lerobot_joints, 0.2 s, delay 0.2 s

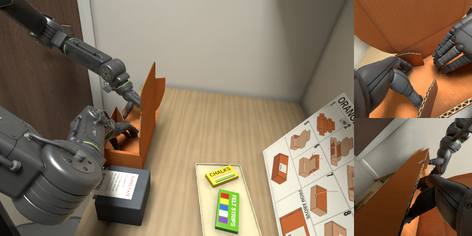R joints 52 22 -105 102 4 -49 38, 398 46 862, 36 -11 -93, 36 93 3, 81, tips 13 -11 103, 18 89 104, 3 90 105, -10 90 102, -23 88 86. L joints 15 47 -47 102 43 -39 27, 444 158 869, -10 -29 -95, -94 33 0, 81, tips 9 16 100, 16 -87 105, 3 -89 106, -11 -90 102, -23 -88 86. Torso joints 863. Base. Camera 394 -565 1442, 21 77 -60, 97 -21 7
{"right_j1.pos": 51.7, "right_j2.pos": 22.5, "right_j3.pos": -105.2, "right_j4.pos": 102.1, "right_j5.pos": 3.6, "right_j6.pos": -49.0, "right_j7.pos": 37.8, "right_grip.pos": 100, "right_thumb_x.pos": 12.7, "right_thumb_y.pos": -11.0, "right_thumb_z.pos": 103.0, "right_index_x.pos": 17.8, "right_index_y.pos": 89.5, "right_index_z.pos": 103.7, "right_middle_x.pos": 3.0, "right_middle_y.pos": 89.5, "right_middle_z.pos": 105.2, "right_ring_x.pos": -10.4, "right_ring_y.pos": 89.9, "right_ring_z.pos": 102.4, "right_little_x.pos": -23.4, "right_little_y.pos": 87.8, "right_little_z.pos": 85.7, "left_j1.pos": 14.9, "left_j2.pos": 46.8, "left_j3.pos": -46.8, "left_j4.pos": 102.1, "left_j5.pos": 43.4, "left_j6.pos": -38.8, "left_j7.pos": 27.4, "left_grip.pos": 100, "left_thumb_x.pos": 8.8, "left_thumb_y.pos": 15.5, "left_thumb_z.pos": 100.1, "left_index_x.pos": 16.1, "left_index_y.pos": -87.3, "left_index_z.pos": 104.8, "left_middle_x.pos": 3.4, "left_middle_y.pos": -89.4, "left_middle_z.pos": 105.7, "left_ring_x.pos": -10.6, "left_ring_y.pos": -90.3, "left_ring_z.pos": 102.1, "left_little_x.pos": -23.2, "left_little_y.pos": -87.6, "left_little_z.pos": 85.8, "t1.pos": 863.5, "forward.pos": 0.0, "left.pos": 0.0, "turn_left.pos": 0.0}

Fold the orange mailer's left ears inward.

{"right_j1.pos": 51.5, "right_j2.pos": 22.0, "right_j3.pos": -105.5, "right_j4.pos": 100.9, "right_j5.pos": 4.0, "right_j6.pos": -48.7, "right_j7.pos": 37.5, "right_grip.pos": 91, "right_thumb_x.pos": 18.6, "right_thumb_y.pos": -2.3, "right_thumb_z.pos": 106.0, "right_index_x.pos": 20.8, "right_index_y.pos": 75.3, "right_index_z.pos": 107.7, "right_middle_x.pos": 3.0, "right_middle_y.pos": 89.4, "right_middle_z.pos": 105.1, "right_ring_x.pos": -10.4, "right_ring_y.pos": 89.5, "right_ring_z.pos": 102.5, "right_little_x.pos": -23.3, "right_little_y.pos": 88.1, "right_little_z.pos": 85.9, "left_j1.pos": 13.2, "left_j2.pos": 46.0, "left_j3.pos": -46.1, "left_j4.pos": 105.1, "left_j5.pos": 35.5, "left_j6.pos": -42.0, "left_j7.pos": 31.4, "left_grip.pos": 100, "left_thumb_x.pos": 14.8, "left_thumb_y.pos": 14.8, "left_thumb_z.pos": 100.6, "left_index_x.pos": 18.0, "left_index_y.pos": -89.0, "left_index_z.pos": 103.6, "left_middle_x.pos": 3.7, "left_middle_y.pos": -89.9, "left_middle_z.pos": 105.5, "left_ring_x.pos": -9.8, "left_ring_y.pos": -90.0, "left_ring_z.pos": 102.5, "left_little_x.pos": -23.6, "left_little_y.pos": -88.7, "left_little_z.pos": 85.1, "t1.pos": 862.9, "forward.pos": 0.1, "left.pos": -0.1, "turn_left.pos": 0.0}
